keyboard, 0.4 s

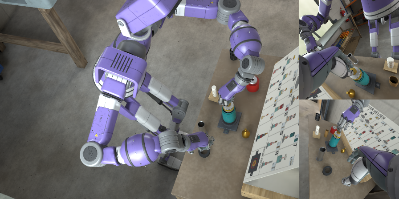R -115 1343 607, 1 100 0, 92 -1 40, 58, tips 15 10 124, 24 84 126, 6 83 125, -10 40 66. L 20 1347 813, -2 100 0, 92 2 39, 6, tips 15 -36 125, 24 -57 125, 6 -58 126, -10 -40 66. Base. Camera 1527, -20 82 53, 97 23 0

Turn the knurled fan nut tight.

L> q40
